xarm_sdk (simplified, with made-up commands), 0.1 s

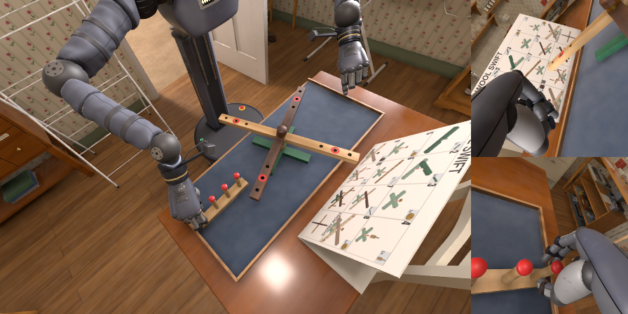R 579 -493 74, 4 -2 -100, 88 -47 4, 23, tips 15 29 123, 24 67 125, 7 67 124, -10 41 65, -21 39 59. L 629 100 141, 37 -9 -92, -55 78 -30, 0, tips 21 -44 80, 18 -48 124, 6 -44 75, -10 -40 67, -22 -39 60. Base. Camera 835 -472 659, -47 26 -85, 66 73 -14
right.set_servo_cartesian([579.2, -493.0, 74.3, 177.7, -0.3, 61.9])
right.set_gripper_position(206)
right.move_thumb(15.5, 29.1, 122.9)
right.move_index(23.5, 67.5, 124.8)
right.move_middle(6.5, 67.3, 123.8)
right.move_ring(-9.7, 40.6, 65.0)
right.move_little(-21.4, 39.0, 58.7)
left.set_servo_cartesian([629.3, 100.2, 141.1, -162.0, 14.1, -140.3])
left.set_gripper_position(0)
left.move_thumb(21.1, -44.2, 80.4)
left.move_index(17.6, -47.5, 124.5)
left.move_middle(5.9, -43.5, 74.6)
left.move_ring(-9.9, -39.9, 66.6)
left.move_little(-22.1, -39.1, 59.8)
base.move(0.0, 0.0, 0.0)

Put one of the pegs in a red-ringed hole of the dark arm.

right.set_servo_cartesian([577.9, -493.1, 66.1, 177.7, -0.2, 61.8])
right.set_gripper_position(268)
right.move_thumb(15.5, 23.1, 124.9)
right.move_index(23.5, 70.5, 125.8)
right.move_middle(6.5, 70.3, 125.8)
right.move_ring(-9.7, 40.6, 66.0)
right.move_little(-20.6, 38.7, 59.2)
left.set_servo_cartesian([629.3, 100.2, 140.8, -162.0, 14.0, -140.3])
left.move_thumb(21.1, -44.3, 80.5)
left.move_index(16.8, -47.4, 124.3)
left.move_middle(5.9, -42.9, 74.8)
left.move_ring(-10.0, -39.9, 66.5)
left.move_little(-22.1, -39.2, 59.8)
